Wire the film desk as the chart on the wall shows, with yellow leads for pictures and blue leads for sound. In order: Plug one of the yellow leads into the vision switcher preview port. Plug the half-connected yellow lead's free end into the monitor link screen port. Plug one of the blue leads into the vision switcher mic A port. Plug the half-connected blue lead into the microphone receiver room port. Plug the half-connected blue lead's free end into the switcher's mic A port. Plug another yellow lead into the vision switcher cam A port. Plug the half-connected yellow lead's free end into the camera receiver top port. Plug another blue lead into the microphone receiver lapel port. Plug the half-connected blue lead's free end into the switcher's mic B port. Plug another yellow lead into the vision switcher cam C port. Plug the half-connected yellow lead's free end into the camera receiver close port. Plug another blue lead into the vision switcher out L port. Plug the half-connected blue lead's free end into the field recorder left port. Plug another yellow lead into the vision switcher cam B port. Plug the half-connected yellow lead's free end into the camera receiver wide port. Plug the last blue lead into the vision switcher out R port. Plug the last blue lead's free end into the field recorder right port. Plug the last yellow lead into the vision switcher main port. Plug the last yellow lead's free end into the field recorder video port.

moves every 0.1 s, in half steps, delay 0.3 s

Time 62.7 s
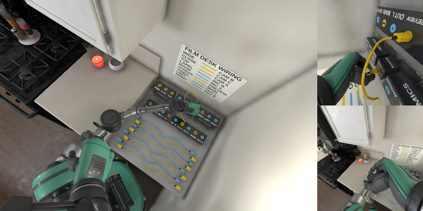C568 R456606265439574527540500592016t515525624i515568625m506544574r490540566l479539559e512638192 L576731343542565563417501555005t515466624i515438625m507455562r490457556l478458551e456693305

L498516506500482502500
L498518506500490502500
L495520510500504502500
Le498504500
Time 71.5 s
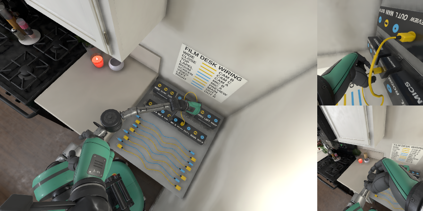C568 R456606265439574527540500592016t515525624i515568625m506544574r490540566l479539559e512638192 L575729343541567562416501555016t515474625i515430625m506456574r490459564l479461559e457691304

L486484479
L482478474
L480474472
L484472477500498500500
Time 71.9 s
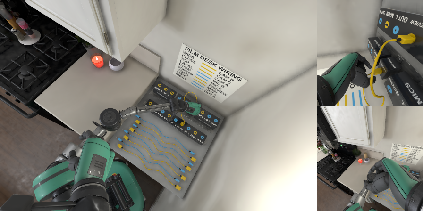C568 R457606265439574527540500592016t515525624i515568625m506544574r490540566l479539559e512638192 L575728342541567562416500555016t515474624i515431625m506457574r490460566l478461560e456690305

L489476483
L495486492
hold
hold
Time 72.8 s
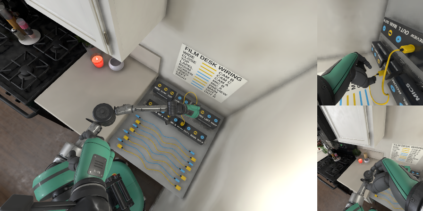C568 R456606265439574527540500592016t515525624i515568625m506544574r490540566l479539559e512638192 L571722336541567562416501554015t515474624i515432625m506457574r490460566l478461560e449685310

L445474467474470500500
L439474465474470500500e452482518
L435476462474470502500e459480515
L435478462474468502500
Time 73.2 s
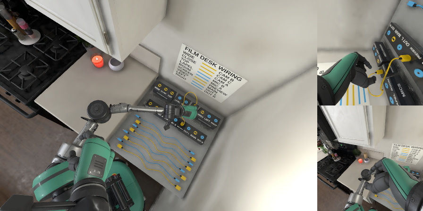C568 R456606265439574527540500592016t515525624i515568625m506544574r490540566l479539559e512638192 L562717331530576558408507538015t515474624i515432625m506457574r490460566l478461560e443682312

L435482462474468502500
L433486462474470502500
L433486460474470502500
L433486462474470502500
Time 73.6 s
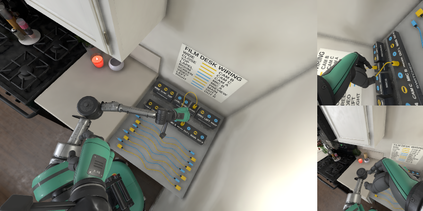C568 R456606265439574527540500592016t515525624i515568625m506544574r490540566l479539559e512638192 L548713322518586549402512514015t515474624i515432625m506457574r490460566l478461560e434679316

L433486462474470502500
L433488462474470502500e461490505
L433488460474470504500
L433488462474470504500
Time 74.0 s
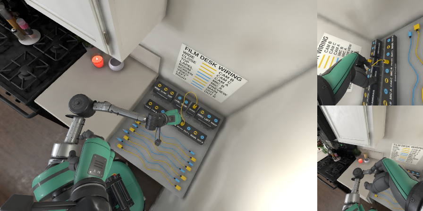C568 R456606265439574527540500592016t515525624i515568625m506544574r490540566l479539559e512638192 L534711314509593535401513491015t515474624i515432625m506457574r490460566l478461560e425679318

L433488462474470502500
L437490465474470502500
L444490469476472504500
L456490476478474502500
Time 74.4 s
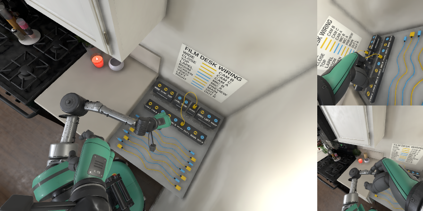C568 R456606265439574527540500592016t515525624i515568625m506544574r490540566l479539559e512638192 L519708305503598518406509467015t515474624i515432625m506457574r490460566l478461560e417677318

L469494483486482503500
L481496488492492501500
hold
L498498498
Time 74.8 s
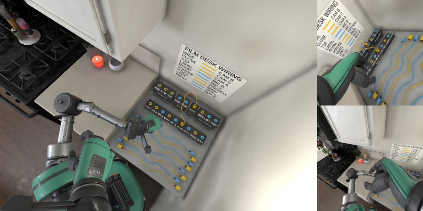C568 R456606265439574527540500592016t515525624i515568625m506544574r490540566l479539559e512638192 L509707299501600502414502448015t515474624i515432625m506457574r490460566l478461560e410677318

hold
hold
hold
hold
B497504502
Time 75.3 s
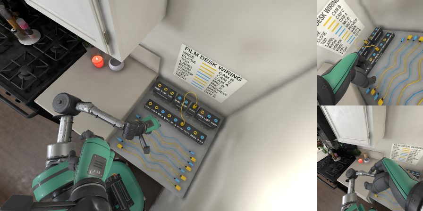C568 R456606265439574527540500592016t515525624i515568625m506544574r490540566l479539559e512638192 L507706298501600500415501447015t515474624i515432625m506457574r490460566l478461560e409677318

B492511507
B487520512
B482527516
B478533519
B475536522
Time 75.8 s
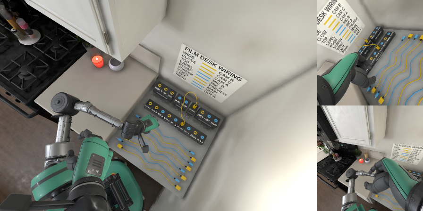C568 R454606266438574526539500592016t515525624i515568625m506544574r490540566l479539559e510638193 L503706299500600501416500446015t515474624i515432625m506457574r490460566l478461560e406677319

B475537523
B476535522
B478532519
L502500498 B481527516
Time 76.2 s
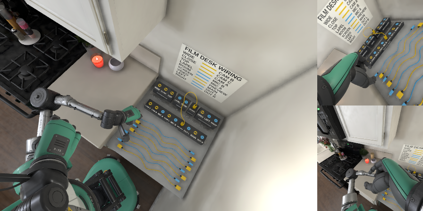C568 R432606275437574522534500594016t515525624i515568625m506544574r490540566l479539559e495638204 L480706311500600500419501441015t515474624i515432625m506457574r490460566l478461560e384677324

B486521513
B491513509
B496506504
hold
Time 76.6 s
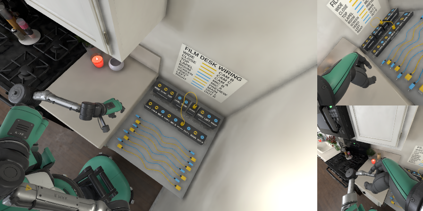C568 R412606281436575519528500596016t515525624i515568625m506544574r490540566l479539559e479638214 L459706320501600500422501437015t515474624i515432625m506457574r490460566l478461560e361677327

hold
hold
hold
hold
